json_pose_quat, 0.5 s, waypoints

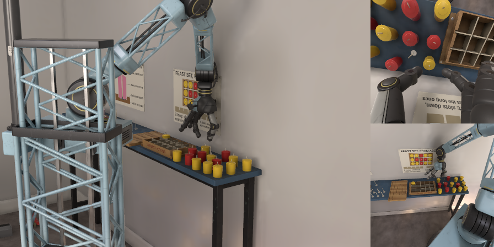R 551 -308 96, 1 2 -100, 54 84 2, 46, tips 0 -36 176, 30 117 163, 0 34 178, -30 124 158. Camera -1497 -778 609, 94 26 -22, 26 -97 0
{"arm": {"position": [0.551, -0.308, 0.096], "rotation": [0.004, 0.281, 0.960, 0.011], "gripper": 0.046, "thumb": [0.000, -0.036, 0.176], "index": [0.030, 0.117, 0.163], "middle": [0.000, 0.034, 0.178], "ring": [-0.030, 0.124, 0.158]}}

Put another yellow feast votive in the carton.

{"arm": {"position": [0.549, -0.312, 0.093], "rotation": [0.000, 0.281, 0.960, 0.009], "thumb": [0.000, -0.035, 0.176], "index": [0.030, 0.121, 0.159], "middle": [0.000, 0.033, 0.178], "ring": [-0.030, 0.125, 0.157]}}
